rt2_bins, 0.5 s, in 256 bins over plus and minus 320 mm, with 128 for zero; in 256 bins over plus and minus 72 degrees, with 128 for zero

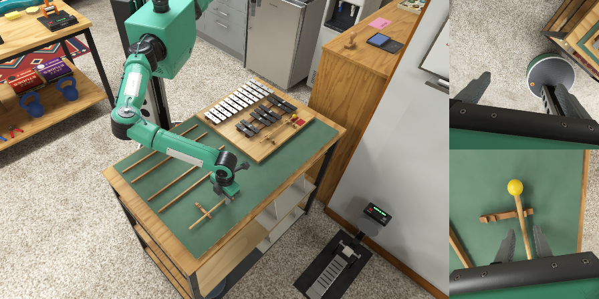R 579 -631 41, -1 -1 -100, 89 -45 0, 30. L 403 397 311, 0 0 -100, 0 -100 0, 110. Base. Camera 788 -1220 1054, -22 62 -76, 94 33 0

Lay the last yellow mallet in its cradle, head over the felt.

0 128 128 125 128 128 128 184 128 128 128 128 128 128 0 128 128 128
